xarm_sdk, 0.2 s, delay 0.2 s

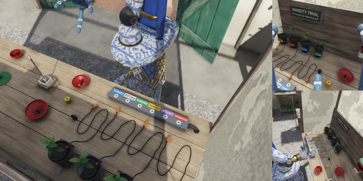R 400 0 1266, 83 55 -7, 48 -78 -39, 142, tips 0 -82 147, 71 41 147, -71 41 147. Base. Camera 813 693 1805, -41 -37 -83, -62 78 -4
arm.set_servo_cartesian([399.8, 0.3, 1265.8, -100.0, -66.5, -47.3])
arm.set_gripper_position(850)
arm.move_thumb(0.0, -81.8, 146.7)
arm.move_index(70.7, 40.8, 146.7)
arm.move_middle(-70.7, 40.8, 146.8)
base.move(0.0, 0.0, 0.0)

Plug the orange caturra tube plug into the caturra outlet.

arm.set_servo_cartesian([399.3, 1.3, 1266.0, -100.1, -66.6, -47.3])
base.move(-16.5, 41.1, 0.0)
